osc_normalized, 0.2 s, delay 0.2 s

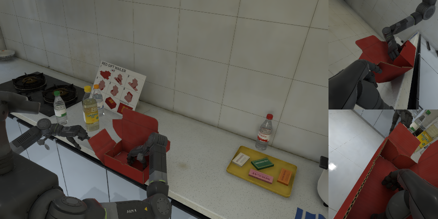R 552 -100 817, 1 1 -100, 7 100 1, 70, tips 15 4 124, 21 90 125, 4 89 125, -12 90 122, -28 92 108. L 513 198 858, 34 -57 -75, -21 73 -65, 67, tips 15 9 124, 15 -101 125, 7 -44 74, -10 -40 66, -22 -39 60. Base. Camera -220 -642 1702, 76 40 -51, 49 -87 4

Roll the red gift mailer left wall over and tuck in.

[0.002, 0.001, -0.001, 0.000, 0.000, 0.000, -0.14, 0.000, 0.000, 0.000, 0.000, 0.000, 0.000, 0.000, 0.000, 0.000, 0.000, 0.000, 0.000, 0.000, 0.000, 0.000, 0.038, -0.138, 0.117, 0.155, 0.111, -0.111, -0.40, 0.000, 0.000, 0.000, 0.000, 0.009, 0.006, 0.000, 0.000, 0.000, 0.000, 0.000, 0.000, 0.000, 0.000, 0.000, 0.000, 0.000, 0.000]
